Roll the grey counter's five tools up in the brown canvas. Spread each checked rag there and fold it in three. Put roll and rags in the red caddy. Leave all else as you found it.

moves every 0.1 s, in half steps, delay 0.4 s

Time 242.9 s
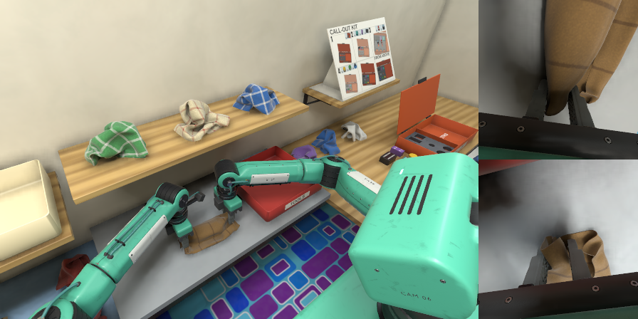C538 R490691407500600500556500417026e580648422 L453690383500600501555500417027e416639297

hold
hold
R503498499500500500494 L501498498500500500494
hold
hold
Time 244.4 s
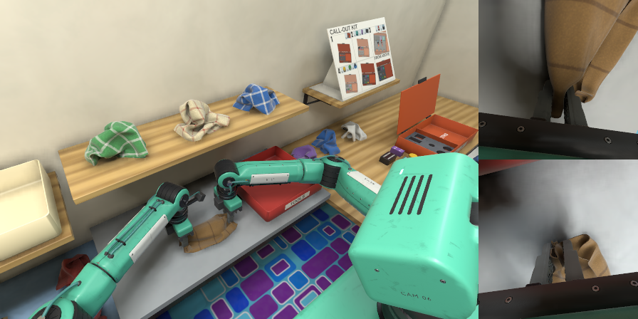C538 R490691407500600500556500417010e580648422 L453690383500600500555500417011e416639297

hold
L502500496
hold
R501498498 L501500498
hold
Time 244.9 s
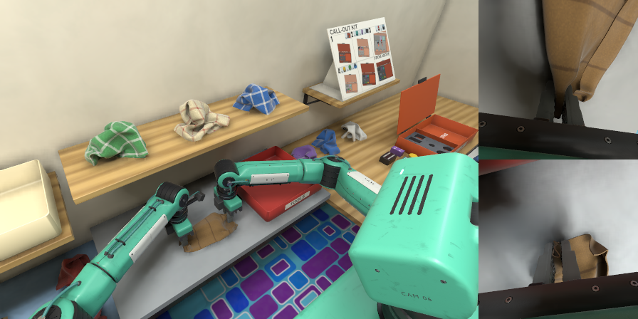C538 R490691407500600500556500417010e580648422 L453690383500600500556500417010e416639297

hold
hold
hold
hold
hold
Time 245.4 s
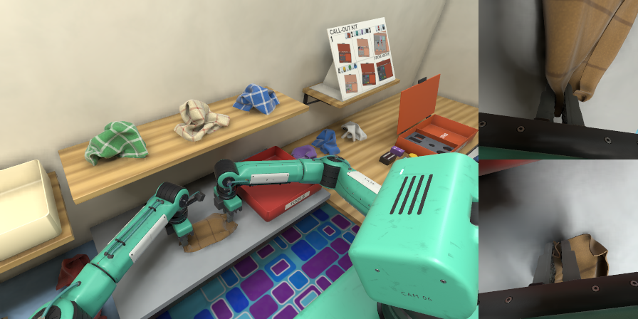C538 R490691407500600500556500417010e580648422 L453690383500600500556500417010e416639297

hold
hold
hold
hold
hold
hold
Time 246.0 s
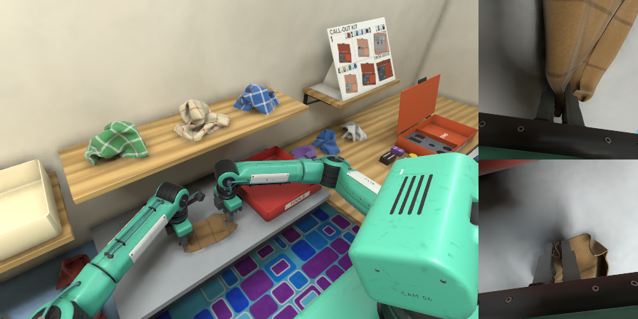C538 R490691407500600500556500417010e580648422 L453690383500600500556500417010e416639297

hold
hold
hold
hold
hold
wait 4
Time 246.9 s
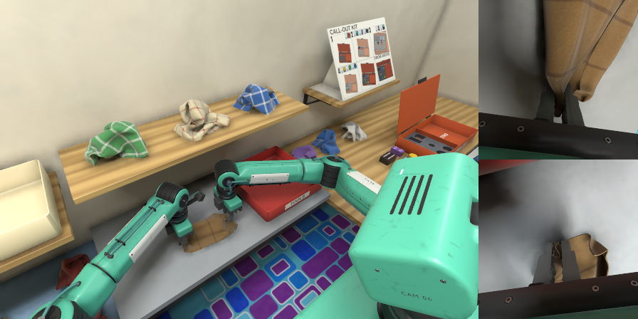C538 R490691407500600500556500417010e580648422 L453690383500600500556500417010e416639297

hold
hold
hold
hold
hold
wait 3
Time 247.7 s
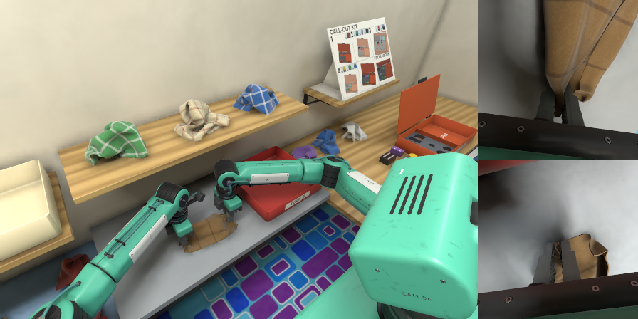C538 R490691407500600500556500417010e580648422 L453690383500600500556500417010e416639297

hold
hold
hold
hold
hold
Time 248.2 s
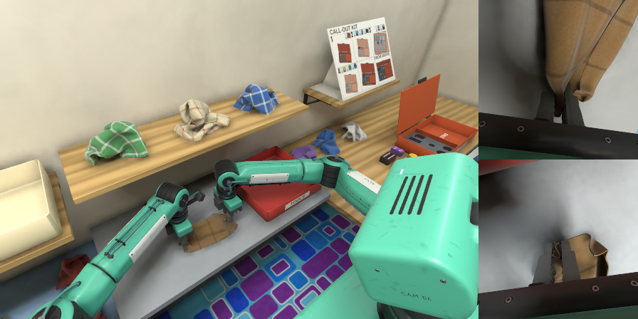C538 R490691407500600500556500417010e580648422 L453690383500600500556500417010e416639297

hold
hold
hold
hold
hold
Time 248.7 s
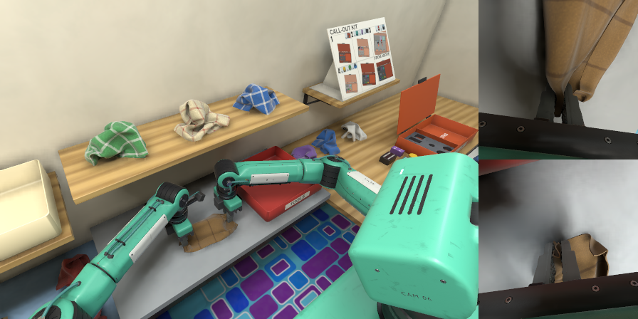C538 R490691407500600500556500417010e580648422 L453690383500600500556500417010e416639297

hold
R503498499502500501500 L501498498
R503496499 L501496498502500501500
R501492498502500501500 L501494498504500502500
R501490498504500502500 L501492498504500502500
R504490497504500505500 L503490499503500504500
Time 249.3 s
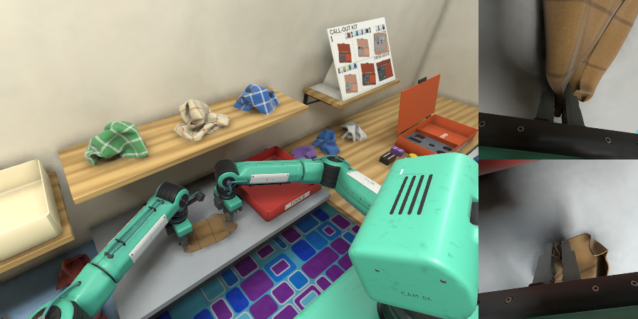C538 R490691407500600500556500417010e580648422 L453690383500600500556500417010e416639297

R504490497504500505500 L503488499504500505500
R503490499 L503488499505500503500
R501488498504500502500 L501490498505500503500
R501488498505502503500 L502490496
R503488499504502505500 L502488496504500502500
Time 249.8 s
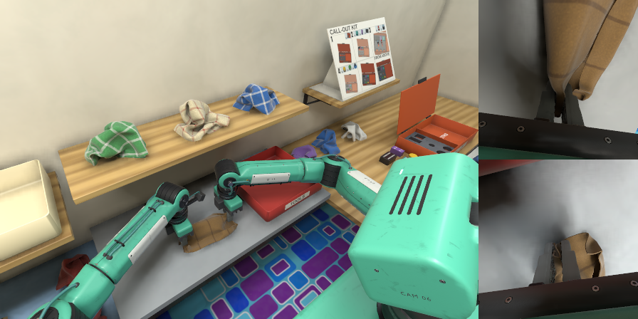C538 R490690407498600503556504417009e581647423 L453689383498600503556503417009e415638296

R503488499504500505500 L501488498505498503500
R501488498 L503490499505498503500
R502490496504500502500 L503490499504500502500
R502490496504500505500 L501488498504500502500
R501490498504500505500 L501488498505500503500
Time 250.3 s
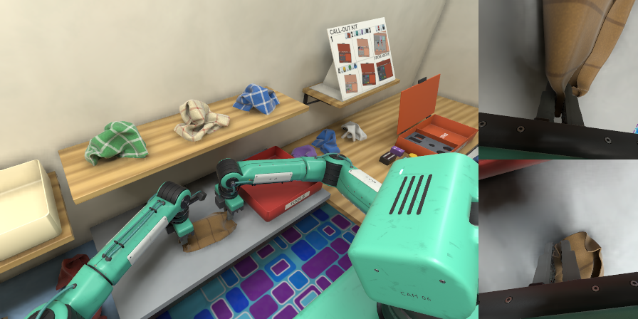C538 R490687407495600507555508417009e582645423 L453686382496600507555508417009e415637294

R501490498504500502500 L502490496
R501492498502500501500 L502494496502500501500
R503494499 L503496499502500501500
R503496499
R503498499502500501500 L503496499
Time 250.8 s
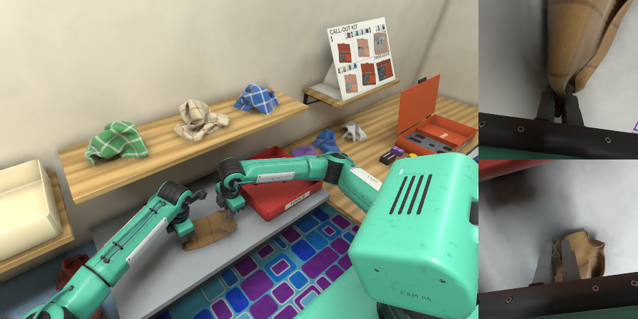C538 R490685407493599511555513418009e583644424 L453684382493599511556513418009e414636293

R501498498
L501498498
hold
hold
hold
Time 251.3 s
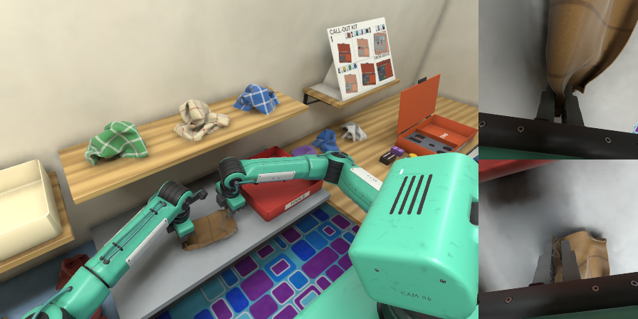C538 R490684407493599512555514418009e583644424 L453683382493599512555514418009e414636293

hold
hold
hold
L501496498
R503494499 L501494498502500501500
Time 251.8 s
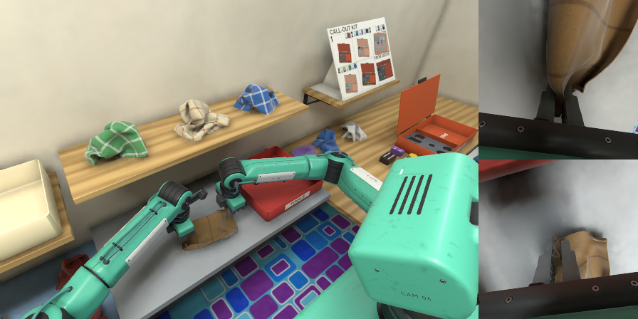C538 R490684407492599512555514418009e582644424 L453683382493599512555514418009e414636293

R504490497501500503500 L503490499504500502500
R504486497503500504500 L503486499503500504500
R503484499505500503500 L501482498504500505500
R501480498505500503500 L501480498507500504500
R501478498504500505500 L501480498507500504500
R503478499506500506500 L502480496505500503500
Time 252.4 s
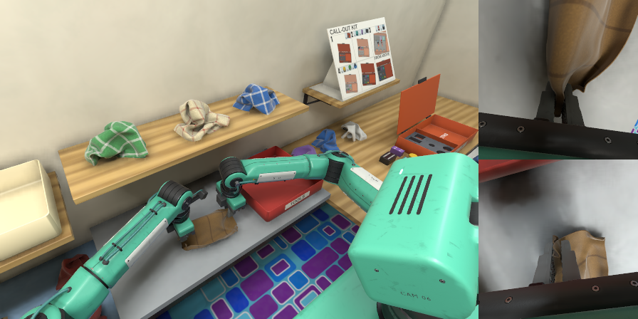C538 R490682406491599513555516418009e583643424 L453681382491599513555516418010e414635293

R503478499507500504500 L504478497505500503500
R504478497505500503500 L503478499505500503500
R502478496504500502500 L501478498505500503500
R503478499504500502500 L501478498505500503500
R501478498503500504500 L504478497
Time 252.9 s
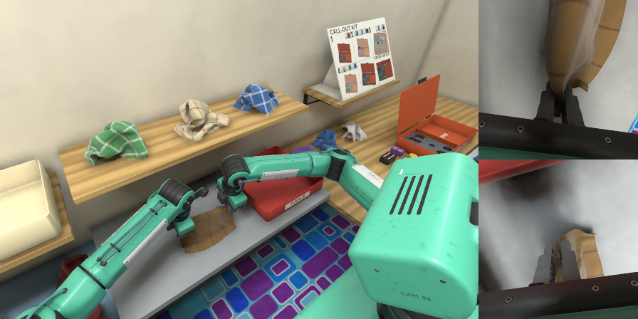C538 R490678407488598518555522419009e583641425 L453677382488598518554522419010e413634292

R502478496503500504500 L504478497502500501500
R504480497 L503478499504500502500
R504480497502500501500 L501478498
R501478498504500502500 L502480496502500501500
R501478498 L504480497504500502500e501484503
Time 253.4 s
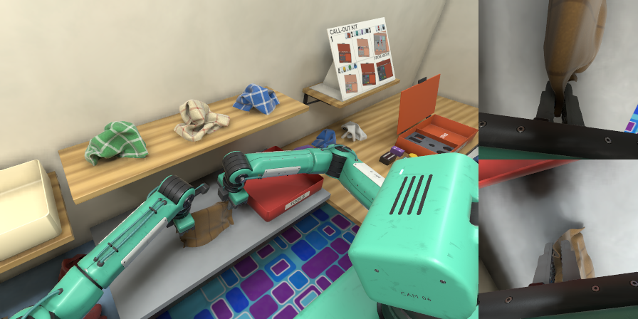C538 R490672406486597522554526420009e583638425 L453671382486597522554526420010e413631291

R504482497502500501500 L503480499e501486503
R504486497502500501500 L503484499
R501490498 L504490497502500501500
hold
L501496498
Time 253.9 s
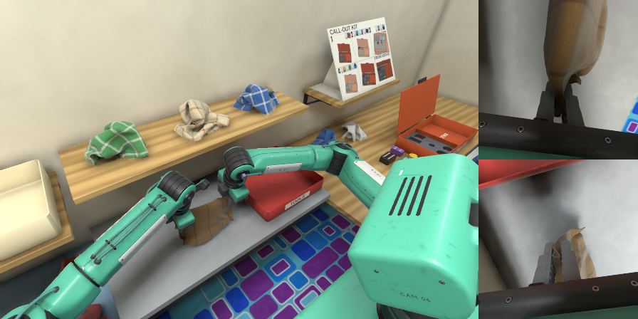C538 R491667406485596524554528421009e583635425 L453666381484596524553529421010e412628290

hold
hold
hold
hold
hold
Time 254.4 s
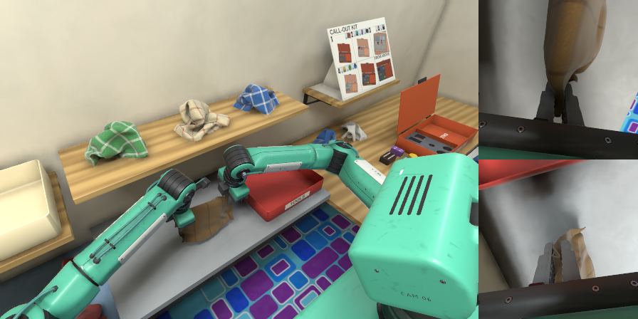C538 R491666406485596524554529421009e583634425 L453665381484595525553530421010e412627290

hold
hold
hold
hold
hold
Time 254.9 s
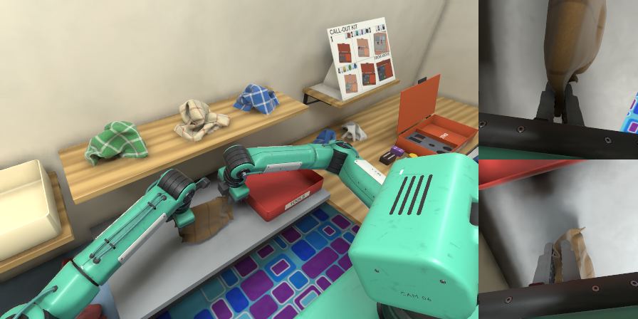C538 R491666406485596524554529421009e583634425 L453665381484595525553530421010e412627290

R504498497
R505500496e504488502 L505500496
R506502492e505482503 L507504490498498499500
R509504487497500501500e504484502 L509506487496498498500
R511510483496500498500 L510508485496500498500
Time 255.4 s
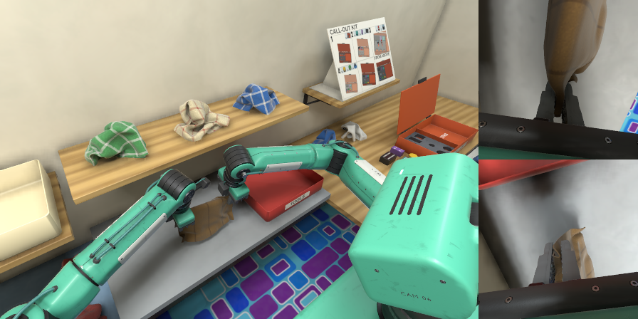C538 R491666406485596524554529421009e583634425 L453665381484596525553530421010e412627290

R513510480495500497500 L512510481495500497500
R512512477495500497500 L513512480496500495500
R512512481495500497500 L513514480496500495500
R510514485495500497500 L510516485495500497500
R508518489496500498500 L507518490495500497500
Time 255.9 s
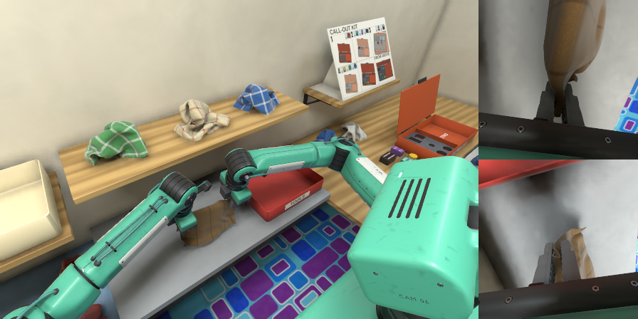C538 R493668402486597522554526420009e584632426 L455667378486597522554526420010e412629290

R504520493496500498500 L505520496495500497500
R501522498495500497500 L501522498495500497500
R499522502495500497500 L499522502496500495500
R498522504495500497500 L500522504497500496500e503506504
R497520505495500497500 L499520506496500498500
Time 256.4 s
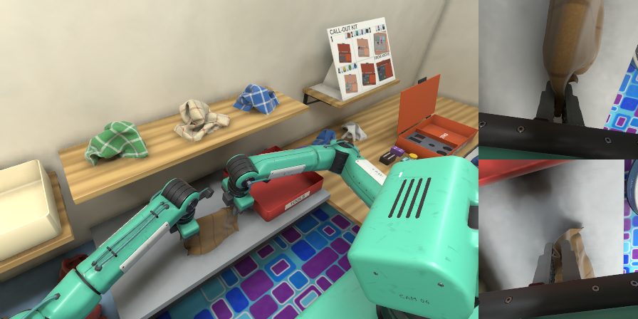C538 R495672399488598518555522419009e585634426 L457672375489598518555521419010e412631289

R496520507495500497500 L496518507495500497500
R494520511495500497500 L495520509495500497500
R494520511495500497500 L494520511495500497500
R494520511495500497500 L494518511496500495500
R495518509495500497500 L494518511496500495500
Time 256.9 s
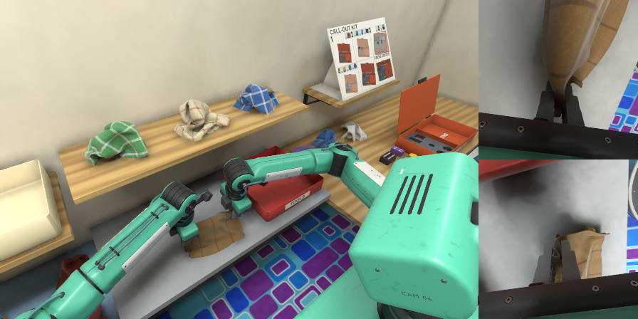C538 R494680400492599513555515418009e584638425 L457679376492599512555515418010e413634290

R494516511495500497500 L494518511495498497500
R494518511493498496500 L494518511493498496500
R494518511493500496500 L494518511493500496500
R494518511493500496500 L495518509493500496500
R495514509493500496500 L496514507495500497500
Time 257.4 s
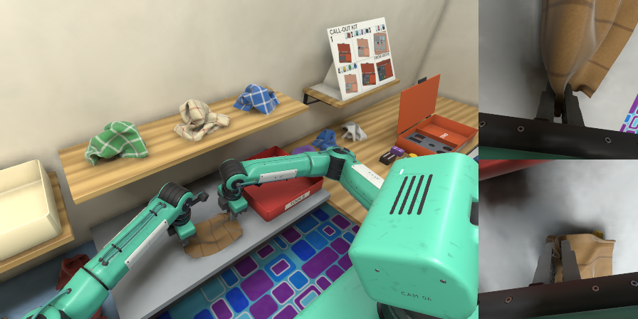C538 R492685404495600507556509417009e583640425 L454685379496600507556508418010e414637293

R497510505495500497500 L496508507496500498500
R498506504 L498504504498500499500
L499502502
hold
hold
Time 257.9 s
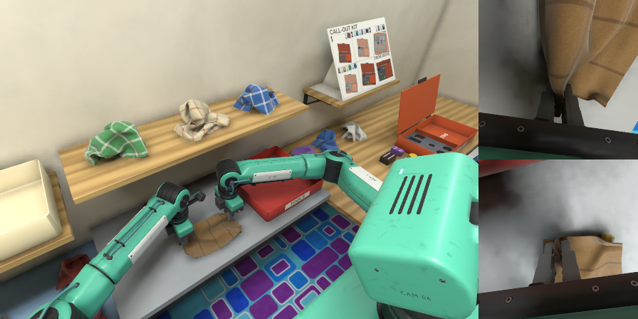C538 R490690406499600501556501417009e582642424 L453689382499600501556501417009e415638296

hold
hold
R500502500499500497510 L502502496498500499510
R500504500499500497518 L502504496498500499519
hold
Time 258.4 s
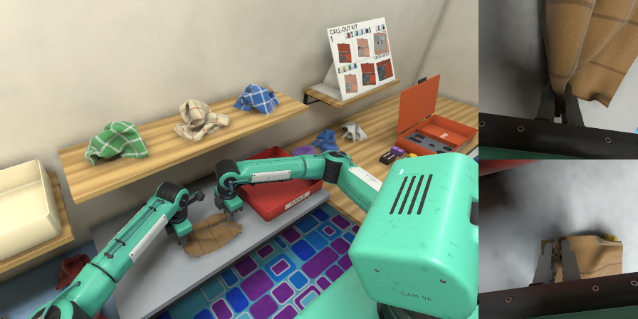C538 R490691407499600501556501417009e581643424 L452690383500600500556501417009e416639297

R503498499500500500510 L501498498500500500510
L502498496
R504500497500500500510 L502498496500500500510
hold
R503498499500500500511 L503498499500500500510
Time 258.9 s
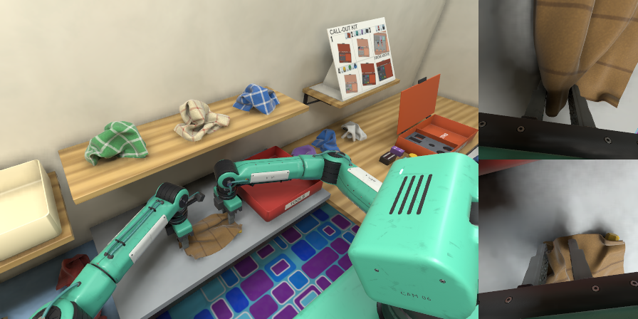C538 R490691407501600500556500417037e581643424 L452690382500600499556499417038e416639297

R503498499
R503498499500500500510 L502498496500500500510
hold
R501500498500500500508 L502498496500500500508
R502500496
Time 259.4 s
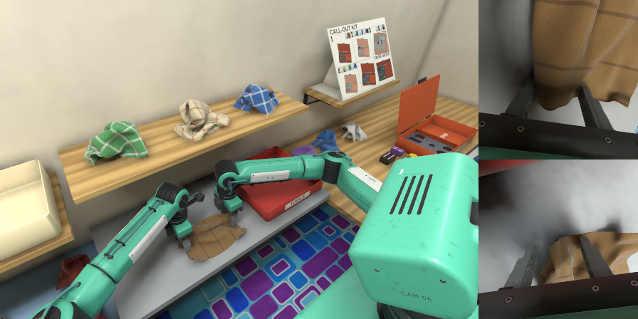C538 R490691407501600500556500417058e581643424 L453690382500600499556499417058e416639296

R504498497
hold
hold
hold
hold
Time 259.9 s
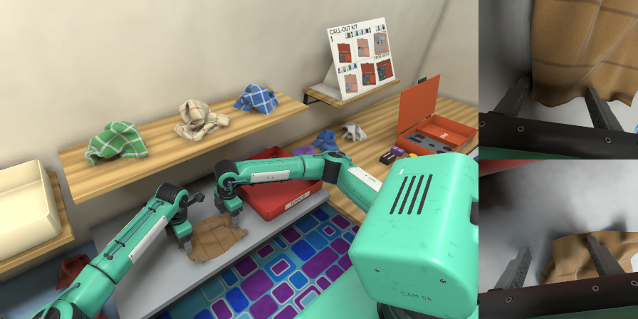C538 R490691407501600500556499417076e581643424 L453690382500600499556499417076e416639296

R501498498502500501500 L501496498502500501500
R503494499 L501492498504500502500
R504486500504498505500 L499486497505498503500
R504480500508496506474 L500480496507496504474
R505476498509492505500 L498476495509492505500
R505476498509488505500 L499476493511486506500
R506480497510482503500 L502480492512480504500
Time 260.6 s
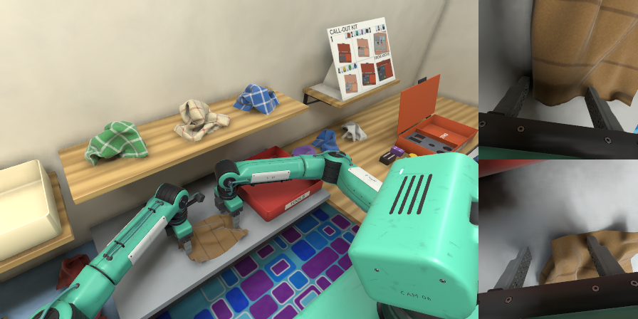C538 R490691407501600500556500417076e581643424 L453690382500600500556500417076e415639296

R509484496511476501500 L506484489510476503500
R508488493509472500500 L508488489509474500500
R509492491507470499500 L508488489507472499500e496496491
R509492491507470499500 L508490489507472499500
R509492491507472499500 L508490489509470500500
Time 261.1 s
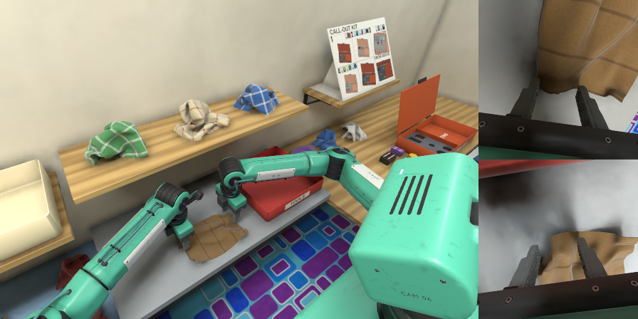C538 R492686407495600508564509424050e584640425 L452684380495599509565510424050e414637292

R509492491508472497500 L508492489509470500500
R507492490508470497500 L508490489507472499500
R507490490507470499500 L508490489507472499500
R509492491507470499500 L508492489507470499478
R509492491507470499500 L513496489508470497500
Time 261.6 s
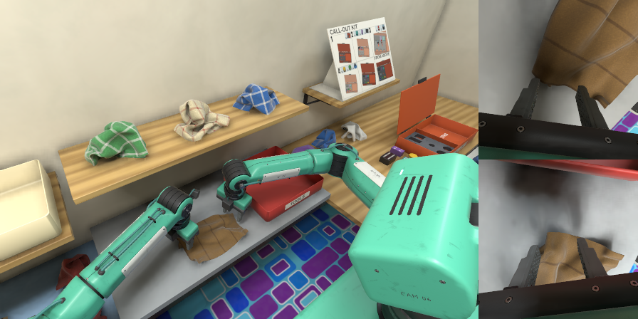C538 R494683405492599514582514445050e586637426 L454682377492598516583516446050e412637288

R507492490508470497478 L513498489508470497500
R507496488508470497500 L515500490507470495500
R507498488508470497500 L514502491507470495500
R507502486509472496500 L514504491507470495500
R507504486509472496500 L515504490507472495500
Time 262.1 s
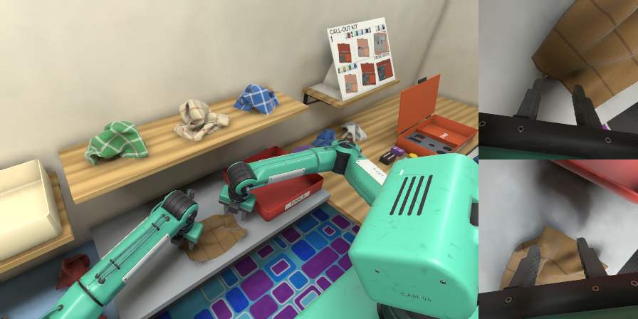C538 R496681402488597519596516476049e588634427 L457680374487597521595518476028e412639286

R507504483507470495500 L515504490507472495500
R507504483507470495500 L515504490507470495500e502506501
R507504483507472495500 L515502492507470495500
R507504486510472494500 L515502492507472495500
R506504485510472494500 L515504490507472495500
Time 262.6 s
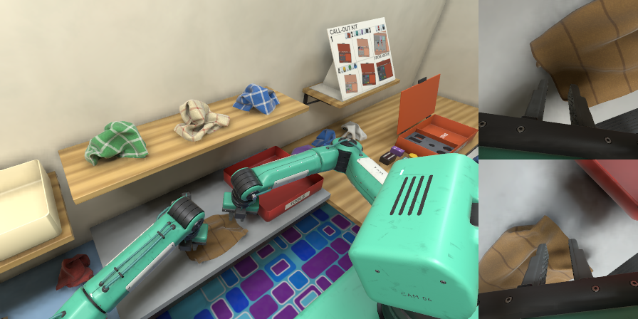C538 R497682399486596523599514502028e588632427 L460681372486596524599514502028e412641285

R507504483507472495500 L515504490507472495500
R507504483507472495500 L515504490507472495500
R506504485507472495500 L514502491507472495500
R505504487506476497500 L513502493505476496500
R504504488506482497500 L510502494504482497500
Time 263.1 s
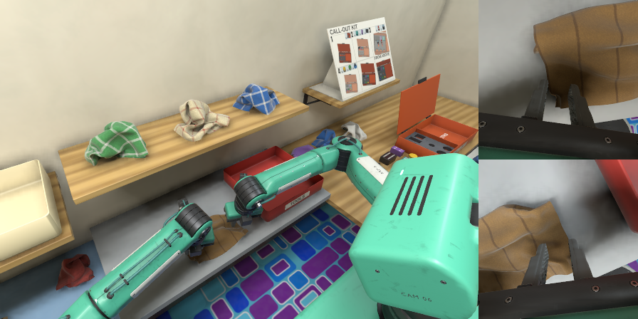C538 R498683395484595527595508530028e587631427 L463682370484595527595508531028e412644285

R504502493504488497500 L507500495504488497500
L505500496501494498500
R502498496500498500500 L503500499500498500500
hold
L501498498
